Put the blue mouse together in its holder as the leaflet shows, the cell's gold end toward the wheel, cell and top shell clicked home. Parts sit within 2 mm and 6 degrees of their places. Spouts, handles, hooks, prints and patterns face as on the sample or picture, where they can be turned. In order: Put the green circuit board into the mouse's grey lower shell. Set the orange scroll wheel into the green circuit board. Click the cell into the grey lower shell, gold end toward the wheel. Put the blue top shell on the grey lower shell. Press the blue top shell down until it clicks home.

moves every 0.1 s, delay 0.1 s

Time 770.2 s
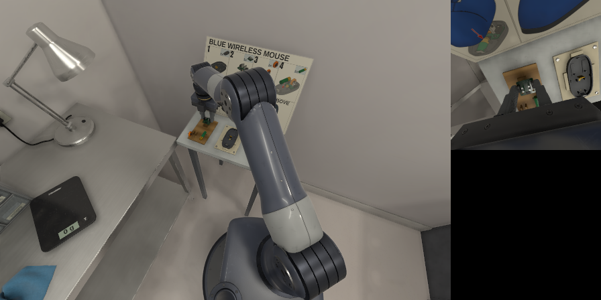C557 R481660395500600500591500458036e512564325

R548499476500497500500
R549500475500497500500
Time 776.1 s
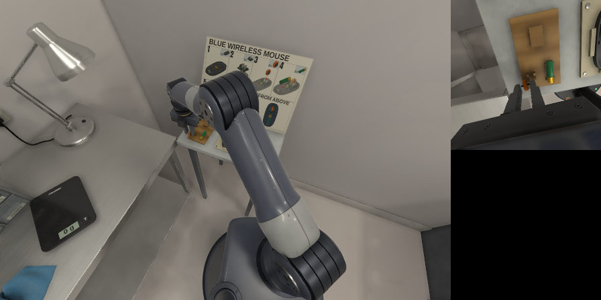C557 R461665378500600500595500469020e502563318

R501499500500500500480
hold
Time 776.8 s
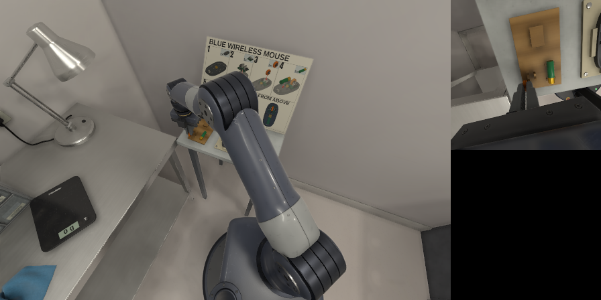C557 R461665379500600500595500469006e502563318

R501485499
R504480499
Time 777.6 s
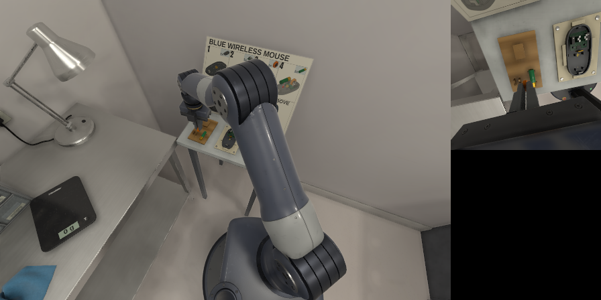C557 R477657380500600500594500467006e513553316

R551499502
R551500502500502500500
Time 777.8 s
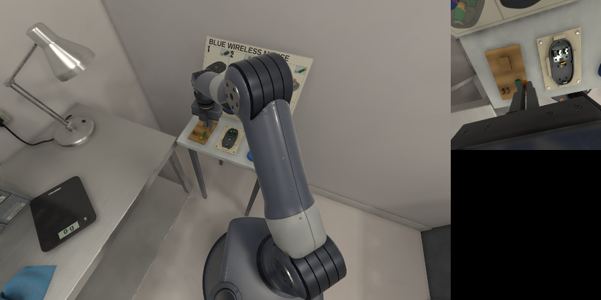C557 R485657380500600500594500466006e515552316

R547500502
R538501501500501500500
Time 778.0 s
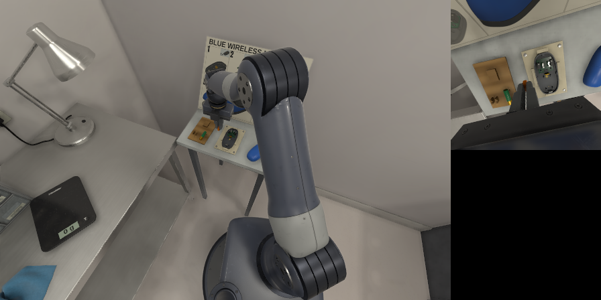C557 R496657381500600500594500465006e521550316

R526503500500501499500
R514504500
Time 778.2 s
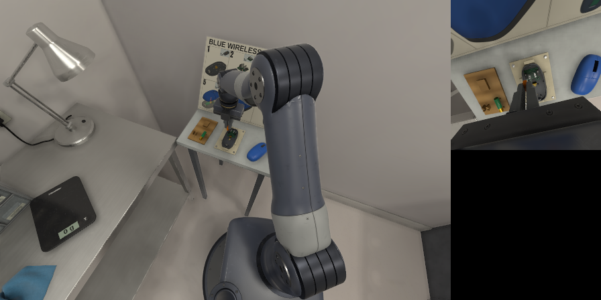C557 R504658381499600500593501464006e525549316

R505503500
hold
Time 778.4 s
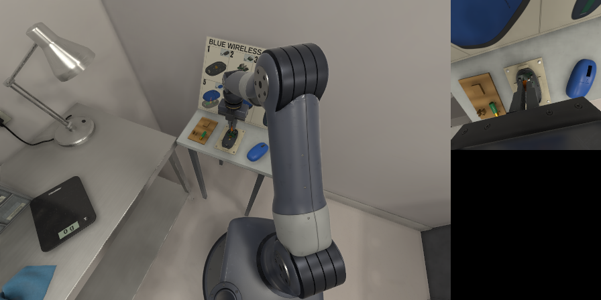C557 R508659381500600500593500463006e526549316

R501500499
hold
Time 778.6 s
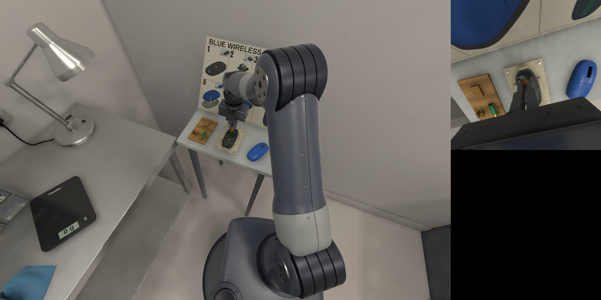C557 R508659382500600500593500463006e526549317

hold
R501500499
R501501499
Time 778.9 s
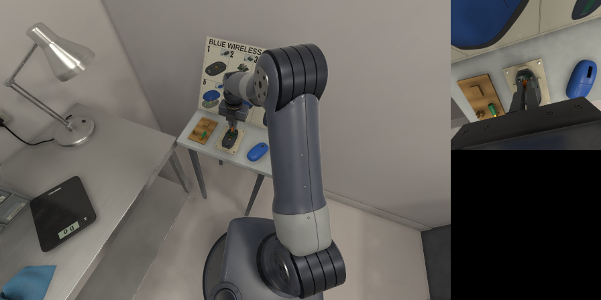C557 R508659381500600500593500463006e526549317

R500502499
R500504499
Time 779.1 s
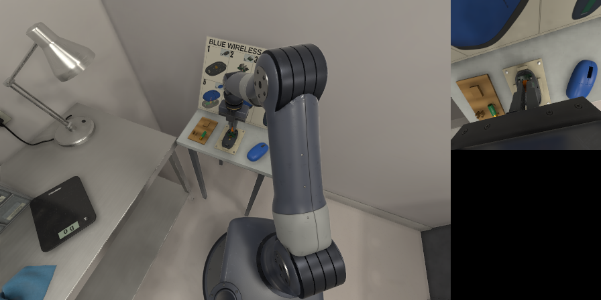C557 R508660381500600500593500463006e526549317

R501505499
R501506499
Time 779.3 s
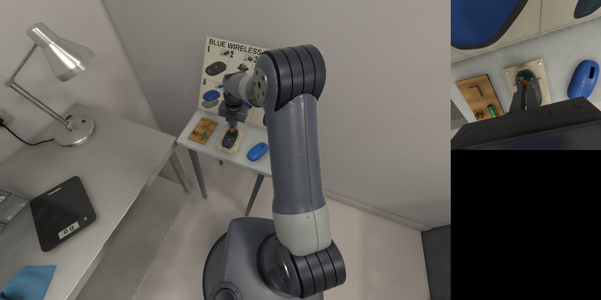C557 R508661381500600500593499463006e526550317

R501506499
R501506499
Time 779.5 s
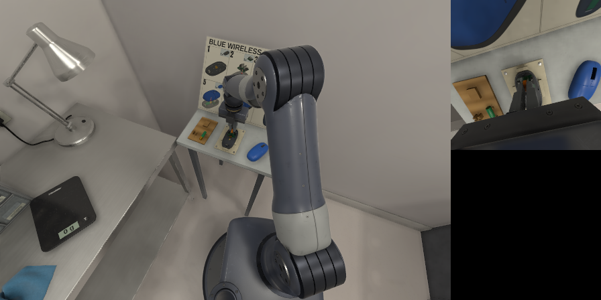C557 R508663381500600499593499463006e526551318

R501504499
hold
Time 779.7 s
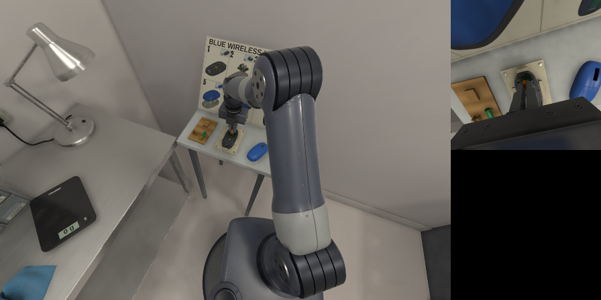C557 R508664381500600500593500463006e526551318

hold
R500501499500500500510
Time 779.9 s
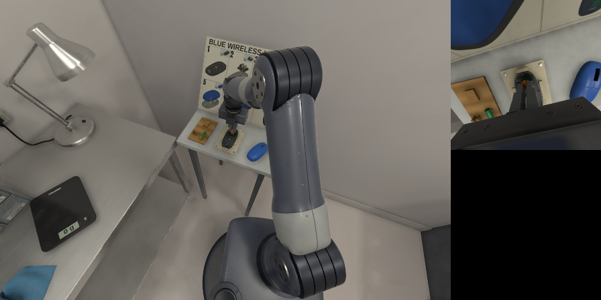C557 R508664382500600500593500463006e526551319

R500501499500500500508
hold
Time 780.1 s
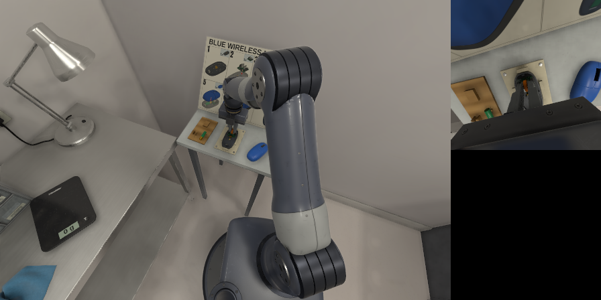C557 R508664381500600500593500463015e526551319

hold
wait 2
R501495499
